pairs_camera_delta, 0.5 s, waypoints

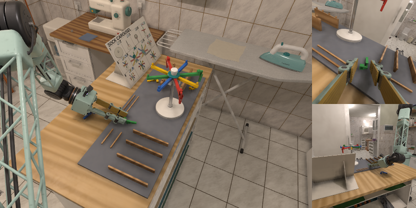R -178 65 1108, 87 41 27, -3 58 -81, 43. Base. Camera 1726, 3 -70 -72

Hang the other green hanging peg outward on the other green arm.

position x=+0 y=+0 z=+0 grip=-38 | base forward=+0 left=+0 turn_left=+0.0
